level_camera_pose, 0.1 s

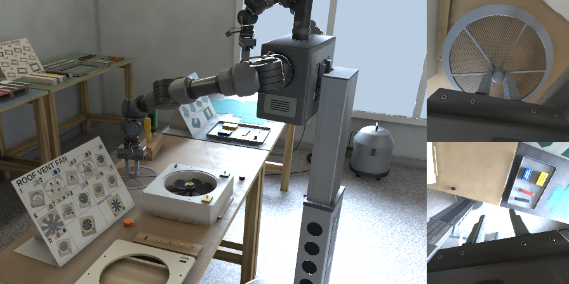R 164 423 2068, 0 100 0, -17 0 99, 48. L -315 827 1661, 0 100 -1, -99 0 15, 24. Base. Camera 878, 1 38 93, 100 -3 0
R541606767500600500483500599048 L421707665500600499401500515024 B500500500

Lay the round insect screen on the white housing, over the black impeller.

L426693666500600499401500515000
